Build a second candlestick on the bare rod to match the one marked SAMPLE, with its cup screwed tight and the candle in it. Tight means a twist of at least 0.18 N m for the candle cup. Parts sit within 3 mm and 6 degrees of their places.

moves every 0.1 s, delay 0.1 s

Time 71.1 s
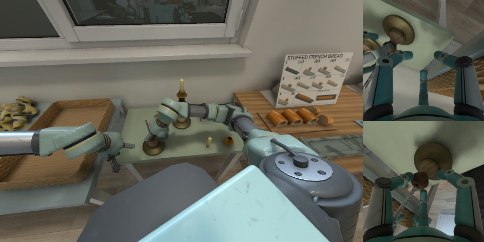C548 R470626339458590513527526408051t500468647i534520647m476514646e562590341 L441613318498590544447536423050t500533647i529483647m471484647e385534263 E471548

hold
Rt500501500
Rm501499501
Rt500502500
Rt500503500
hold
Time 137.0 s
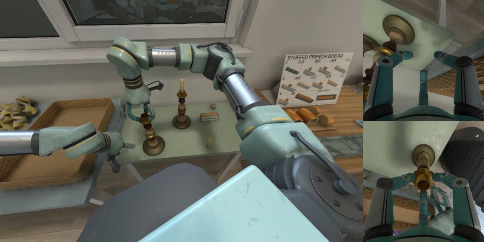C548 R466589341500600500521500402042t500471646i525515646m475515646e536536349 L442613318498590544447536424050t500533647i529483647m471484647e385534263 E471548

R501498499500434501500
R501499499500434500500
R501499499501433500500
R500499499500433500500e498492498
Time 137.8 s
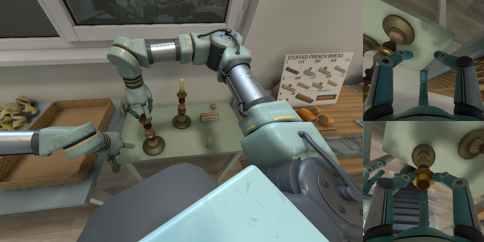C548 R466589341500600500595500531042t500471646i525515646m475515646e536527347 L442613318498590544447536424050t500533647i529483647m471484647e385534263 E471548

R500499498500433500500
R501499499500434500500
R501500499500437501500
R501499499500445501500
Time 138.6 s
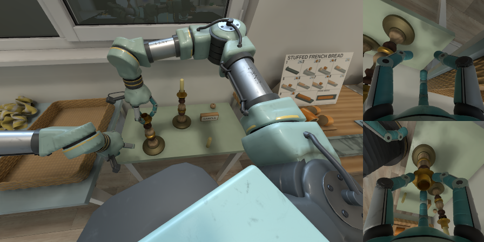C548 R466589341500600499504501600042t500471646i525515646m475515646e536523346 L442613318498590544447536424050t500533647i529483647m471484647e385534263 E471548

hold
Rt500504500i497498500m503498500
hold
Rt500504500i497498500m503498500
Rt500504500i496498500m503498500
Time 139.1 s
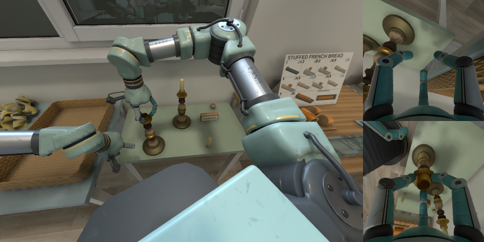C548 R466589341500600499504501600036t500475646i522513646m477513646e536523346 L442613318498590544447536424050t500533647i529483647m471484647e385534263 E471548

Rt500504500i497498500m503498500
Rt500504500i497498500m503498500
Rt500504500i496498500m503498500
Rt500499500i496498500m504498500
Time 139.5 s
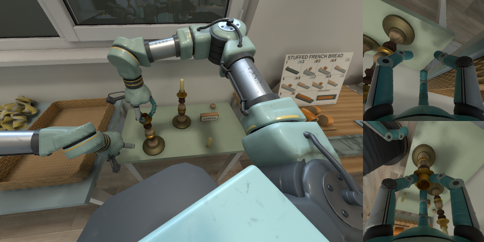C548 R466589341500600499504501600028t500478647i519512647m481511646e536523346 L442613318498590544447536424050t500533647i529483647m471484647e385534263 E471548

Ri501500500
Rt500503499i497497498m503499499
Rt500518493i480488489m519490490
Rt500526486i469482479m529484479
R500499499t500525487
Rm528484481
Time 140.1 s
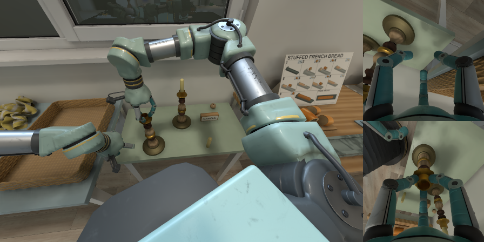C548 R466590341500600499504501600024t500481646i518511646m483510645e536523346 L442613318498590544447536424050t500533647i529483647m471484647e385534263 E471548

Rm527484481
hold
R500498499501507500500
R501498499501528500500
R501499499500550500500
R501499500500564500500e499514504
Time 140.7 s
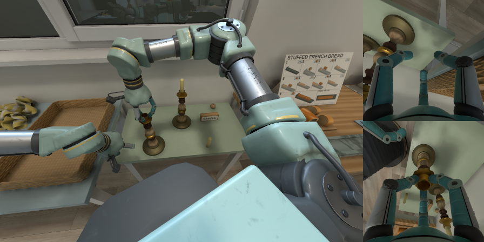C548 R466590341500600500524500597024t500481646i518510646m483510645e536524346 L442613318498590544447536424050t500533647i529483647m471484647e385534263 E471548

R500499500500569500500t500524487i470483479m528484481
R501499500500570500500t500527484i467481475m531482476
R501499500500570500500t500530481i464479470m535480472
R501499500500569500500t500532479i462478468m536479469
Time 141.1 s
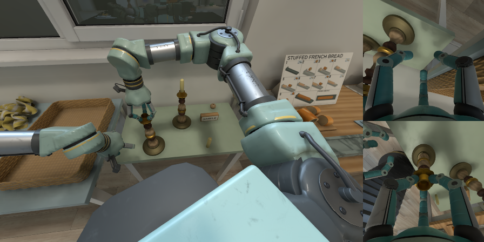C548 R466590341500600500589500546024t500481646i518510646m483510645e536529348 L442613318498590544447536424050t500533647i529483647m471484647e385534263 E471548

R501499499500569500500
R501499499500569500500t500531480
R501499499499569500500
R501499499499569500500
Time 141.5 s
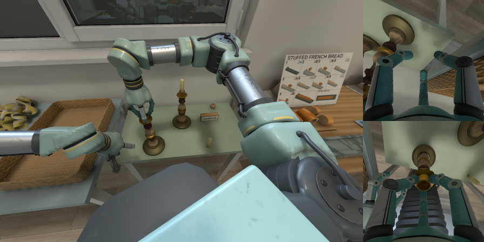C548 R466590341500600500592500461024t500481646i517511646m483510645e536532348 L442614318498590544447536424050t500533647i529483647m471484647e385534263 E471548

R502499499500569500500
R501499499500569500500
R501499499500570500500
R501499499499570500500
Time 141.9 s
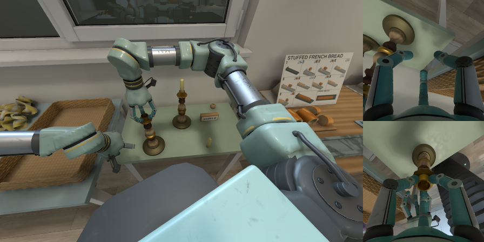C548 R466590341500600500530500405024t500481645i517511646m483510645e536537349 L442614318498590544447536424050t500533647i529483647m471484647e385534263 E471548

R501499499499569500500e495518501
R501499498499569500500
R501499498500569500500
R501499498500569500500
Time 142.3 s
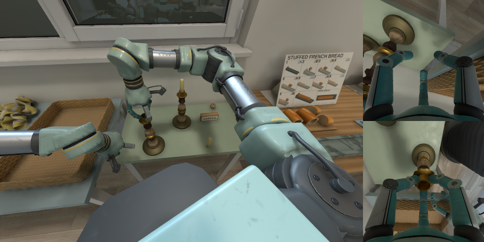C548 R466589341500600500446499416024t500481645i517511646m483510645e535542349 L442613318498590544447536423050t500533647i529483647m471484647e385534263 E471548

R501499499500569500500
R500499499500569500500
R500499499500566500500e493520499 Le499502500
R500499499500558500500
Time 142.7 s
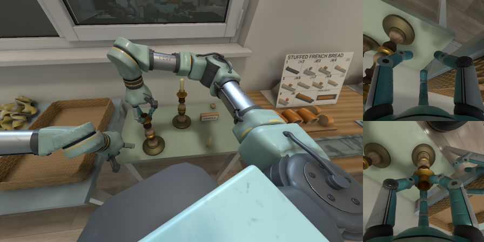C548 R466590341500600500401500487024t500481645i517511646m483510645e534548349 L442613318498590544447536424050t500533647i529483647m471484647e385534263 E471548

R500499499500545500500
R500499499500526500500t500528483i465480473m533481474
Rt500523487i470483479m528484481
Rt500525486i468483477m530483479
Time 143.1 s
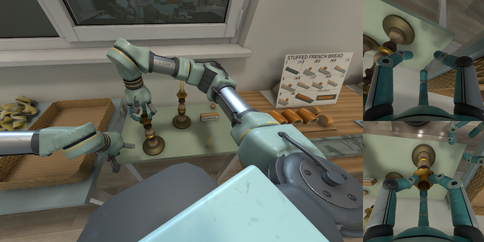C548 R466590341500600500407500537024t500481645i517511646m483510645e533552349 L442613318498590544447536423050t500533647i529483647m471484647e385534263 E471548

Rt500528483i465481473m533481474
Rt500526485i468482476m531483478
Rt500517491i477487486m522488487
Rt500504498i494497498m506497498
Rt500499500i501500500m499500500
Rt500498500i502501500m498501500
R501499499t500497500i503502500m498502500
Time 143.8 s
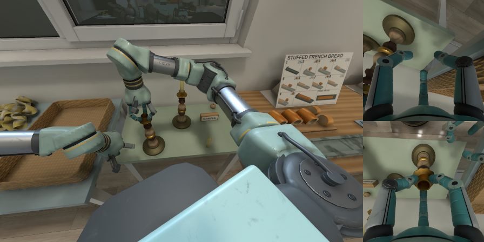C548 R466590341500600500407500537028t500478646i519511646m481511646e532552349 L442613318498590544447536424050t500533647i529483647m471484647e385534263 E471548

Rt500495500i504503500m496503500
Rt500494500i505503500m495503500
hold
hold
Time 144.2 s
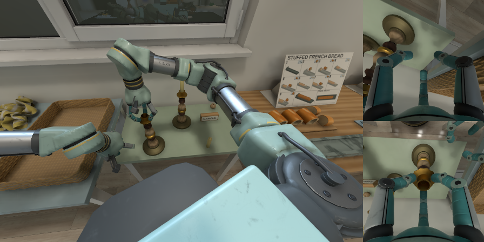C548 R466590341500600500407500537039t500472646i524514646m476514646e533552349 L442613318498590544447536424050t500533647i529483647m471484647e385534263 E471548

Rm499501501
Rt500499501
R500498499
R500498499500493500500
R500497499500472500500
R501497499500451500500
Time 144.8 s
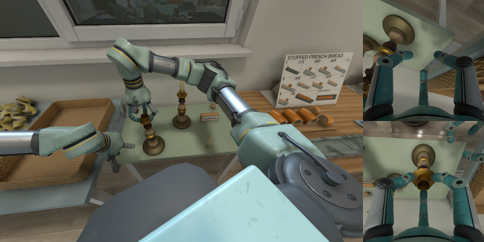C548 R466590341500600500405500532042t500471647i525515646m475515647e533551349 L442613318498590544447536424050t500533647i529483647m471484647e385534263 E471548

R501497499500438501500
R501498499500434501500
R501499499500433500500
R501499500501433500500
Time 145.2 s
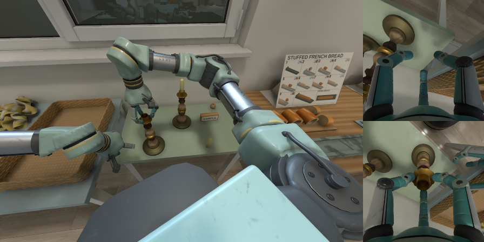C548 R466589341500600500409500458042t500471647i525515646m475515647e535544350 L442613318498590544447536424050t500533647i529483647m471484647e385534263 E471548

R500499499500433500500
R500498499500433500500
R501499499500433500500e501489499
R501498499500433501500
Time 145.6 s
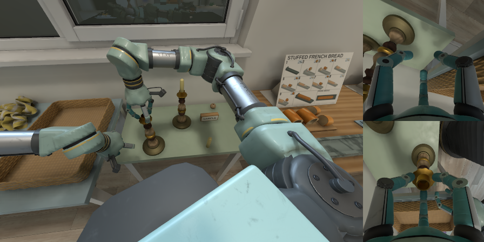C548 R466589341500600500472500404042t500471647i525515646m475515647e535538349 L442613318498590544447536424050t500533647i529483647m471484647e385534263 E471548

R501499499500433501500
R500498499501433501500
R501499499501433500500
R501499499501433500500
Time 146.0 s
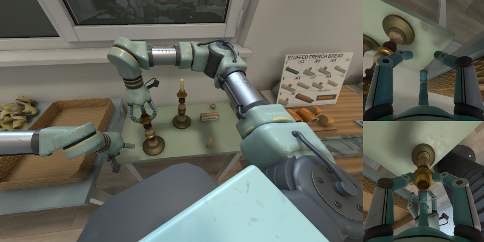C548 R466589341500600500553500415042t500471647i525515646m475515647e536533349 L442613318498590544447536423050t500533647i529483647m471484647e385534263 E471548

R501499499500433500500
R500499499500433500500
R500498499500433500500
R501498499500433500500
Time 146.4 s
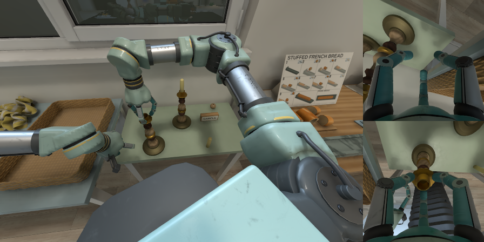C548 R466590341500600500599500484042t500471647i525515646m475515647e536529348 L442613318498590544447536424050t500533647i529483647m471484647e385534263 E471548

R501498499500433500500
R501499499500433501500
R501499499500433501500
R501499499500433500500e499497499
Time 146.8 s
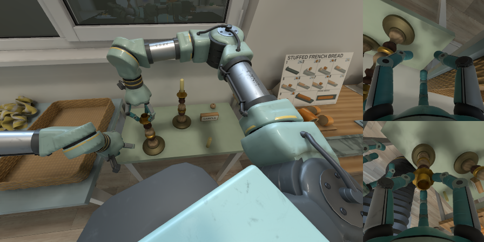C548 R466589341500600500578500563042t500471647i525515646m475515647e536525347 L442613318498590544447536424050t500533647i529483647m471484647e385534263 E471548

R500499499500433500500
R500499499500436500500
R501499499500445501500
R501499499500457501500
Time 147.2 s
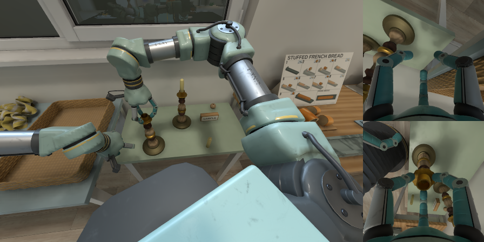C548 R466590341500600500506500600042t500471647i525515646m475515647e536523346 L442613318498590544447536424050t500533647i529483647m471484647e385534263 E471548

R501500499500475500500
hold
hold
hold
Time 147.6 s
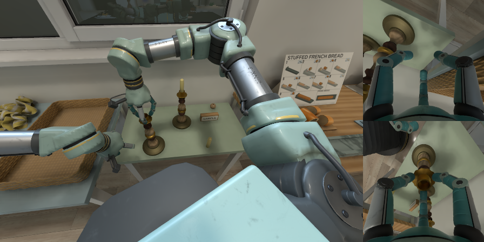C548 R466590341500600499476501597042t500471647i525515646m475515647e536522346 L442613318498590544447536424050t500533647i529483647m471484647e385534263 E471548

Rt500506500i497498501m505497500
hold
Rt500506500i496497501m505497500
Rt500506500i495497500m505497500
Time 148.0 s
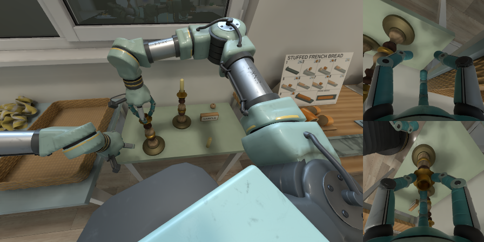C548 R466590341500600499477501597033t500476647i522513647m480512647e536522346 L442613318498590544447536424050t500533647i529483647m471484647e385534263 E471548

Rt500506500i495496500m505497500
Rt500503500i494497500m505497500
Rt500504498i497498498m504498498
Rt500517492i480488488m520488488
Rt500529483i467481475m534480474
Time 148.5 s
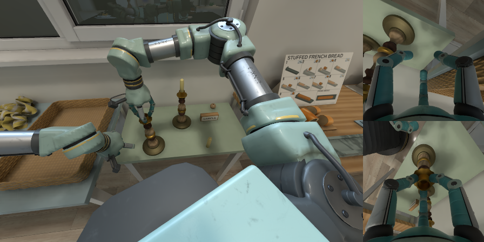C548 R466590341500600499477501597027t500479647i519511647m482511648e536523346 L442613318498590544447536424050t500533647i529483647m471484647e385534263 E471548

Rt500535477i461477466m540477465
Rt500533478i462478468m539478467
Rt500528484i468481476m533481475
Rt500524487i471483480m529482479
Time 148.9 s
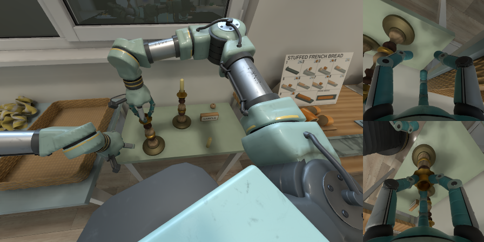C548 R466590341500600499477501597024t500481646i518511646m483510646e536523346 L442613318498590544447536424050t500533647i529483647m471484647e385534263 E471548

hold
R500497500500507500500
R501498499500528500500
R501498499500550500500t500525486i470483479m530482478
R501498499500563500500t500529483i467481475m534480474
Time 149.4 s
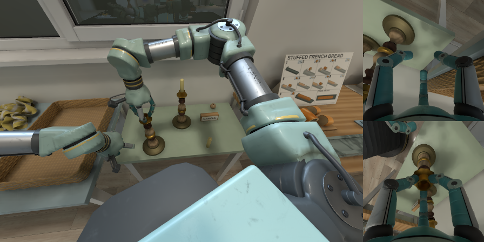C548 R466590341500600499497501600024t500480646i518510646m483510646e536523346 L442613318498590544447536424050t500533647i529483647m471484647e385534263 E471548

R500498499500567500500t500526485i469482478m531481477
R501498500500568500500t500528483i466481474m533479473
R501498500500568500500t500531480i463479470m536477469
R501498500500568500500t500533478i461478467m538476466
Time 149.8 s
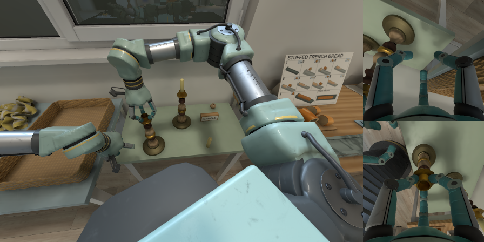C548 R466590341500600499572501569024t500481646i518510646m483510646e536526347 L442613318498590544447536424050t500533647i529483647m471484647e385534263 E471548

R501498499500568500500
R501498499500569500500e498514503
R501498499500569499500t500533479
R501498499500568499500
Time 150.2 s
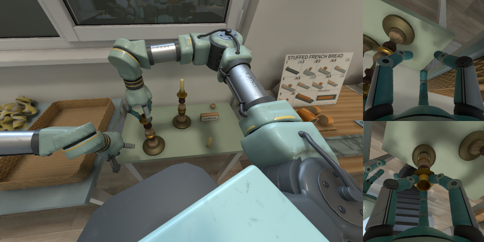C548 R466590341499600500600500490024t500481646i518510646m483510646e537531348 L442613318498590544447536424050t500533647i529483647m471484647e385534263 E471548

R501498499500568500500
R501498499500568500500
R501498499500568500500
R501498499500568500500
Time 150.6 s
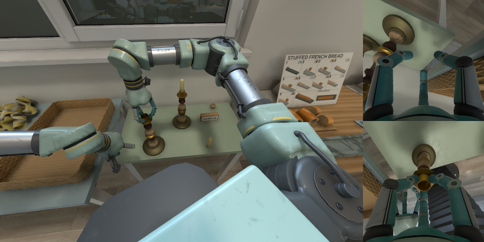C548 R466590341500600500558500418024t500481646i517510646m483510646e536535349 L442613318498590544447536424050t500533647i529483647m471484647e385534263 E471548

R501498499500568500500
R501498499500568500500e495517501
R501498499499568500500
R501498498499568500500
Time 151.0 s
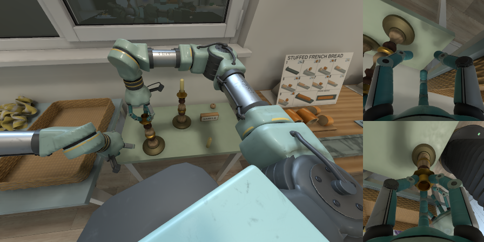C548 R466590341500600500476500403024t500481646i518510646m483510646e536540349 L442613318498590544447536424050t500533647i529483647m471484647e385534263 E471548

R501498498500568500500
R501499498500568500500
R501499499500568500500
R501499499499568500500
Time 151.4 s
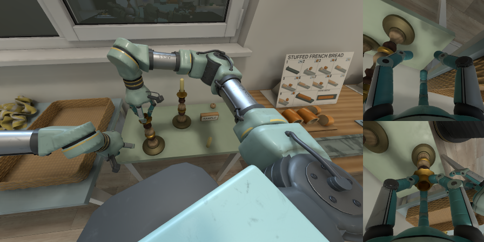C548 R466590341500600500411500455024t500481646i518510646m483511646e535545349 L442613318498590544447536424050t500533647i529483647m471484647e385534262 E471548

R500499499499565500500
R500499499500557500500e494517499 Le499502500
R500499499500544500500
R500499499500526500500t500532480i462479468m537476467
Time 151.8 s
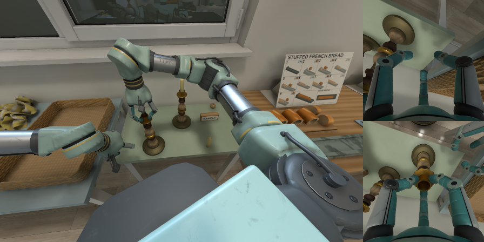C548 R466590341500600500405500530024t500481646i518510646m483510646e533551349 L442613318498590544447536424050t500533647i529483647m471484647e385534263 E471548

Rt500527485i467482476m532479475
Rt500525486i469484479m529480478
Rt500528484i466482475m533478474
Rt500525486i469483478m530480477
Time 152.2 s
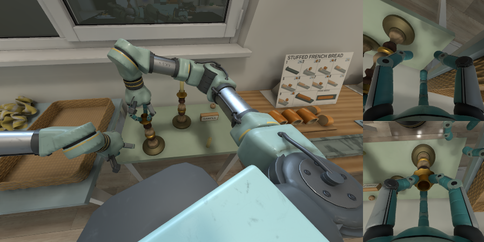C548 R466590341500600500411500545024t500481646i518510646m483510646e533552349 L442613318498590544447536423050t500533647i529483647m471484647e385534263 E471548

Rt500516493i480489489m520487488
R500498499t500504498i495497498m505497498
Rt500499500i501500500m499501500
Rt500498500i502501500m498501500
Rt500497500i502502500m498502500
Rt500496500i504503500m496503500
